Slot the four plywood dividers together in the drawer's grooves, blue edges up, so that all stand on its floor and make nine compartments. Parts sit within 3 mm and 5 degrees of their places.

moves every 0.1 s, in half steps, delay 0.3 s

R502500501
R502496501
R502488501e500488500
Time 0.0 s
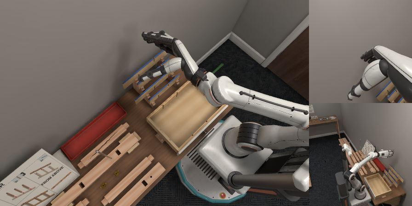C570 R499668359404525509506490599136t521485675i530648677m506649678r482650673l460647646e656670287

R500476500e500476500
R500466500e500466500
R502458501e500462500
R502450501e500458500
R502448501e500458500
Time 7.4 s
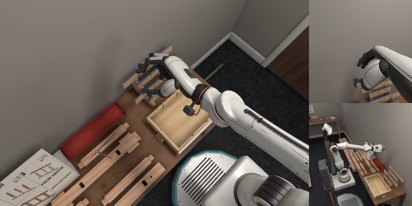C570 R498668336424564509484468593048t522529677i534597678m509600678r486557594l470555585e622612225

R514582562506494489500t500503499i500497499m500497499r500500499
R514584562506494489500t499500500i500499500m500499500
R514584560506494492500t500499500
R514586560506494492500t500510498i499496499m500496499r500500498l500500498
R514584557508496493500t500503500i500501500m500498500r500500501l501500500
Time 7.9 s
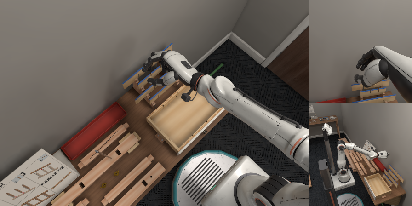C570 R502694355432573507472465589026t522541676i534587678m509589678r486557594l470555585e606611246

R514586557508496496500t500504499i500499499m500498499r500501500l501500500
R514588557508496496500t500496501i501503500m500501500r500500501
R513588554508496496500t500499501m500501501
R513590551508496496500i500502501
R512590550508496496500
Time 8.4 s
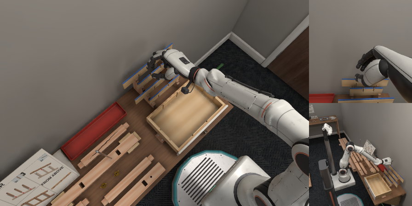C570 R506716370436576507465462586019t522546676i533586677m509587677r486557593l470555584e597616265

R511588547508496496500
R511584544508498499500
R510576539508498499500
R508564532
R505546522506500499500
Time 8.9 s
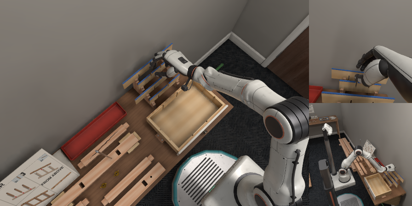C570 R509741384439579509459458581022t521545677i534589678m509588678r486557594l470555584e591629288

R503532515
R502518507
hold
hold
hold
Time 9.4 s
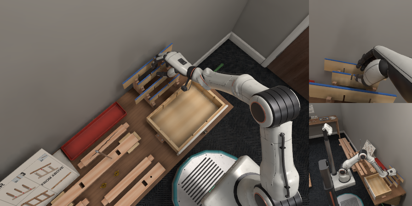C570 R511756392439578512457455578022t521545677i534589678m509588678r486557594l470555584e589642301

hold
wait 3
R501496498
hold
hold
hold
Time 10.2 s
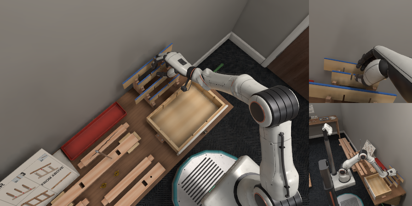C570 R511756392439578512457455578022t521545677i534589678m509588678r486557594l470555584e589641301

R492508504
R484520510
R487530510
R495532506
R500530500
R501528498
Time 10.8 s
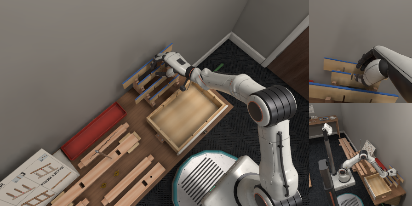C570 R509759394439579512457455578022t521545677i534589678m509588678r486557594l470555584e587645303

R501524498
R501516498
R501508498
hold
hold
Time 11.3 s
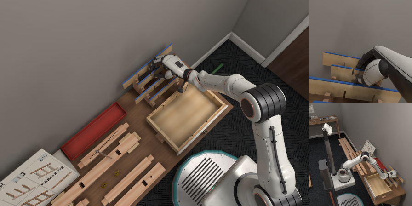C570 R508767394439578512457455578022t521545677i534589678m509588678r486557594l470555584e586650307

hold
Rt500506500i500495500m500494500
hold
Rt500505500i500494500m500494500
Rt500505500i500494500m500494500
Rt500505500i500494500m500494500
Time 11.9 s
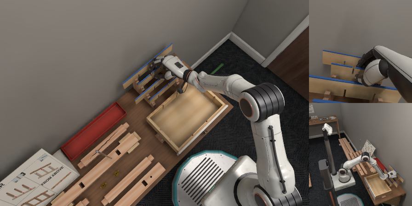C570 R509768394439578512457455578020t522546677i534587678m509587678r486557594l470555584e586651307

Rt500505500i500494500m500494500
Rt500502499i500498499m500498498
R501496498497498498500t501514495i498494497m500493496r500500498l500500499
R500492497495498493500t502526490i497489495m499488493r500500496l500500496
R500486500493498492500t504533486i497485494m499484492r500500496l501500496
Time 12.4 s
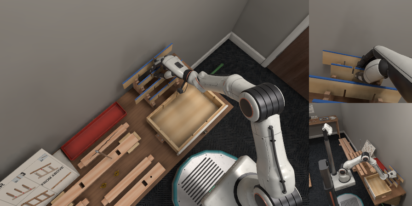C570 R509768394439578512457455578005t522552678i534579679m509579680r486557594l470555584e586651307

R498484499491496493500r500500496l501501496
R500482500489496491500r500500496l501501496
R503476500489494489500t504531487i497487495r500501496
R504472498486494486500r500501496l500501497
R505464497486494486500r500501496l500501497
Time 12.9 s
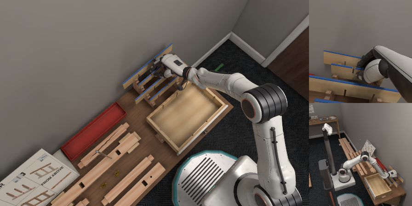C570 R508766394443582506453462580001t521555676i534576677m510578678r486557589l470556580e586648306

R506454492486492486500
R510450490487494487500r499501497l500501497
R512456491489496489500
R508470493493496492500r499502498l500501498
hold
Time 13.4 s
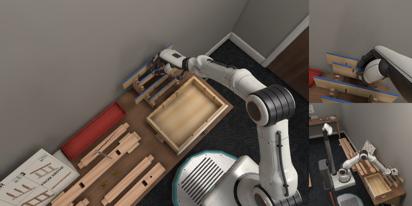C570 R510757392454588490444480581000t522555676i534576677m510577677r486558583l470558575e588641300

hold
Rr500502499l500501500
hold
hold
R511490476500506500500
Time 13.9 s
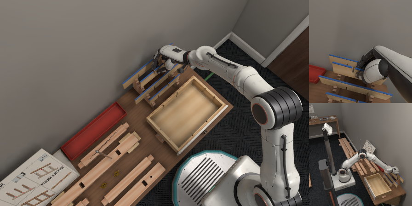C570 R512752391458590486442486580000t522555676i534576677m510577677r486560580l469559572e589639299

R523484449498514499500
R531484428498524499500
R536494419498530499500
R534506428498528499500
R526516444497522498500
R522520453497518498500
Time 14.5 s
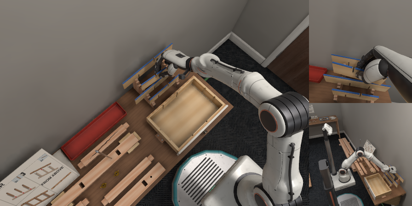C570 R517750380457590491454486588000t522555676i534576677m510577677r486561580l469560572e592628286

R521520451498520499500
R520520455500520497500
R517524460500520497500
R516526464498520499500t505532486
R517528462498520499500
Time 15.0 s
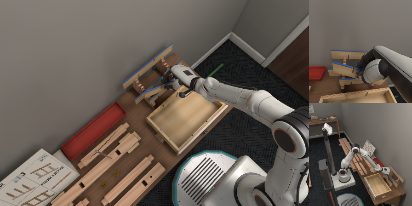C570 R523754366456590500474487596000t522555676i534576677m510577677r486561580l469560572e592622277

R516526464501520498500
R516524464501522498500
R517522462500526500500
R518522461500530500500
R518518461501532498500
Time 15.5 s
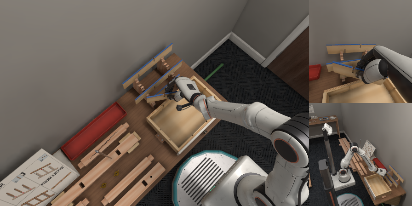C570 R527761358457590507491488599000t522555676i534576677m510577677r486561580l469560572e590621274

R517514460500534497500
R517510460500536497500
R515504461501538498500
R515500461501540498500
R514498463501542498500
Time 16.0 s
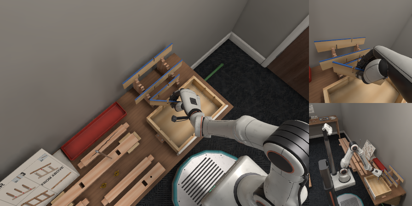C570 R532766348461590519520488597000t522555676i534576677m510577677r486561580l469560572e584621269

R514496463501544498500
R513498464501544498500
R510504467500540497500
R508512473498534499500
R506516479500528500500
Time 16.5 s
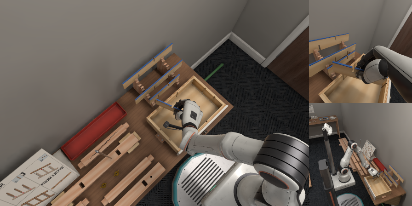C570 R537766338471590534555486582000t522555676i534576677m510577677r486561580l469560572e576622262

R506520487501522498500
R503522492501514498500
R502518497500508500500
hold
hold
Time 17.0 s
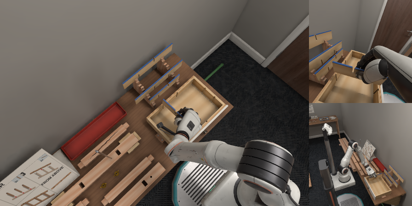C570 R540770331484590541577485562000t522555676i534576677m510577677r486561580l469560572e567626260

hold
hold
hold
hold
hold
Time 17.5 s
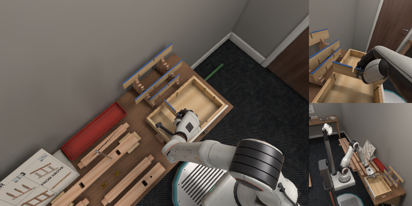C570 R540772331485590542579485559000t522555676i534576677m510577677r486561580l469560572e564628261

R502500501
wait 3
R500502500497500500500
R500506500
R500508500496498499500
R498508499
hold
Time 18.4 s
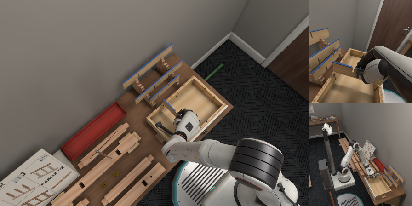C570 R540773331485590541579486559000t522555676i534576677m510577677r486561580l469560572e564628261

R501500498499500502500
hold
hold
hold
R501500498
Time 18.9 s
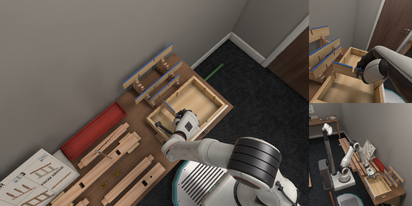C570 R539775331485591539579487560000t522555676i534576677m510577677r486561580l469560572e563629262

R501504498
R501506498
R503506500
R502506501
R500506503
R500510500502500501500
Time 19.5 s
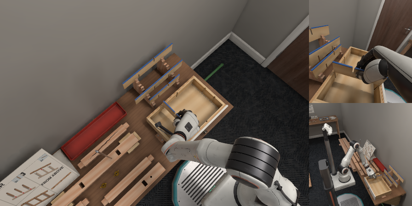C570 R539776331485591539579487560000t522555676i534576677m510577677r486561580l469560572e563629263

R502512497503500502500
R505510497
R505506497502500501500
hold
hold
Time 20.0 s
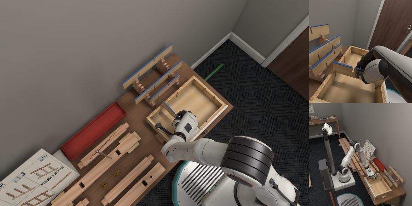C570 R539779331484590540579487560000t522555676i534576677m510577677r486561580l469560572e560631264

hold
R503514500
R503530500500500503500
R503542500t506532487i497488495m498487494
R503542500
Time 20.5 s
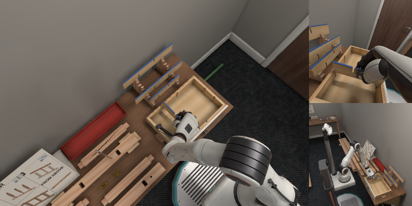C570 R539780330484590540579487560000t522555676i534576677m510577677r486561580l469560572e560632264

R503540500
R501534498
R503524500
R503518500
R503510500
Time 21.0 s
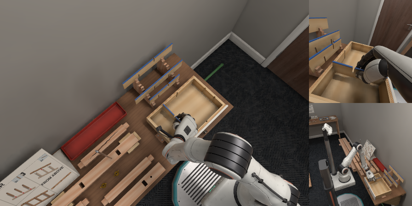C570 R539791330483590540579488560000t522556676i534577677m509577678r486561580l469560572e553640267

R503508500
hold
hold
hold
Rt503516495i498493498m499493497
Rt500501500i500499500m500499500
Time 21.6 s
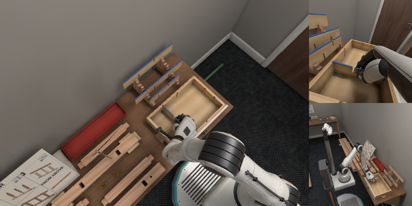C570 R539795330483590540579488560001t522555676i534577678m509578678r486561580l469560572e550643269

R503502500t500499500i500501500m500501500
Rt500499500i500502500m500502500
Rt500499499i500502499m500502499
Rt500498499i500503499m500502499
Rt500492500i500508500m500508500r500497504l501497503
Rt499491500i500508501m500508500r500496505l500498504
Rt499494501r500498508l501497508
Rr500499506l501499505
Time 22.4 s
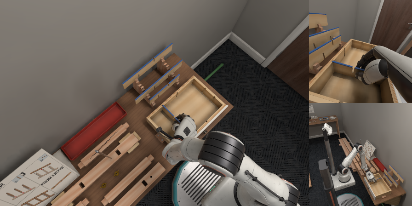C570 R540795330483590540579488560008t522552676i534581677m509581677r486561580l469560572e550644269

R500490500
R500478500r500500503l501500502
R502458501500498500500r500500503l500500502
R502438504502496501500r500500503l500500502
R496422518505486504500r500500503l500500503
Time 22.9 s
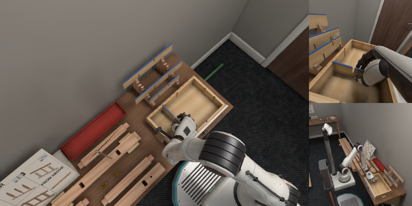C570 R539794330483590540579488560022t521544677i534588678m509588678r486557589l469556580e550643269

R485410539512470507500
R478410554516462512500
R475420557517460514500l501499501
R474428561519460515500
R472438565517462514500
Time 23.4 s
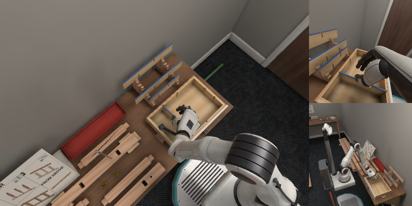C570 R536774336473587542568487572022t521544677i534588678m509588678r486557594l469556584e563630265

R471450566514464511500
R468460569513462510500
R467468571511462509500
R466474572512462507500
R466478575513460503500
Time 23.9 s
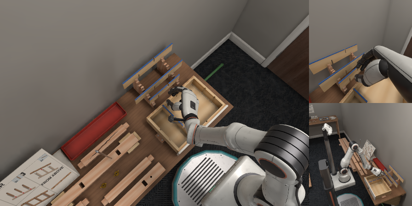C570 R527756354449577539540481590022t521544677i534588678m509588678r486557594l470555585e579622268

R464484578513460500500
R461488581514458498500
R457490586517456495500
R459494585517458491500
R462496577519462489500
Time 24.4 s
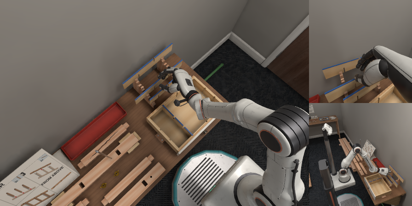C570 R516750374436573525504471596022t521544677i534588678m509588678r486557594l470555585e585626281

R468498566519468489500
R474500556516474490500
R478502541513482493500
R484502530512488494500
R491502518508492496500
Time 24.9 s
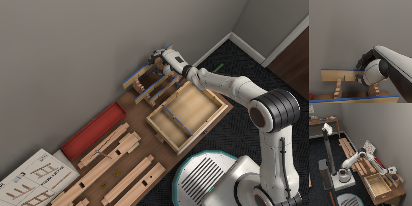C570 R505750395437577513466459585022t521544677i534588678m509588678r486557594l470555585e586638297

R497500508
hold
hold
hold
hold
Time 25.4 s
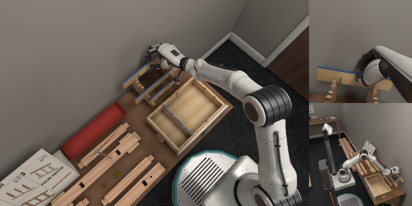C570 R502750401439579512457455578022t521544677i534588678m509588678r486557594l470555585e586644302

hold
hold
R500498497
hold
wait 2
R495504506
